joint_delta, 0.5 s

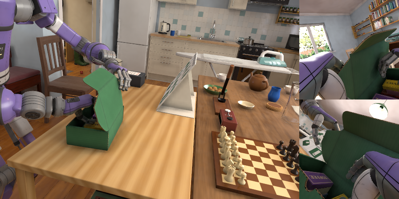R joints 43 40 -42 101 75 -10 -34, 535 -55 860, 48 47 -74, 53 51 68, 44, tips 17 19 122, 21 77 125, 4 78 125, -12 78 122. L joints 49 51 -40 109 64 -22 9, 533 106 919, 28 -54 -80, -78 36 -51, 47, tips 15 -16 124, 20 -78 125, 4 -78 125, -13 -78 122. Torso joints 437. Base. Camera 879 -706 1230, -22 91 -36, 96 27 11

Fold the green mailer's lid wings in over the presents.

R482507559534453450562507t496493502i500500500m500500500r500500500 L515555466483643544384499t500500500i501502501m500500500r500500500 B500500500
